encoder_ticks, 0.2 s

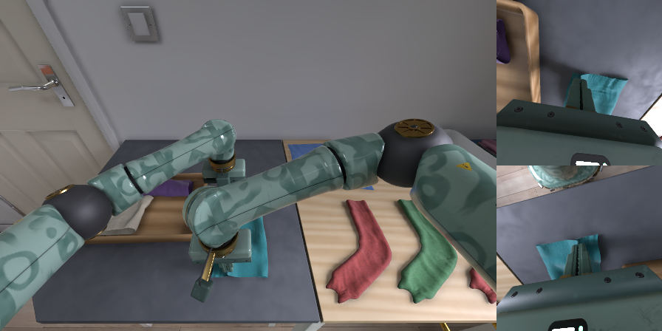R joints 102 1 -107 104 111 -90 130, 376 46 33, 2 -4 -100, -2 100 -4, 2. L joints 79 12 -68 70 102 -116 -89, 583 59 32, 0 -4 -100, 0 -100 4, 2. Torso joints 239. Base. Head 0 42. Camera 193 0 500, 74 0 -67, 0 -100 0
3207,2061,826,3234,3312,1022,3523,2,2942,2182,1269,2844,3212,732,1031,2,239,0,0,2048,2047,2526

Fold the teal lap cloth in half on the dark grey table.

3234,2054,826,3235,3353,1002,3529,0,2946,2188,1280,2857,3226,736,1033,0,239,0,0,2048,2046,2526
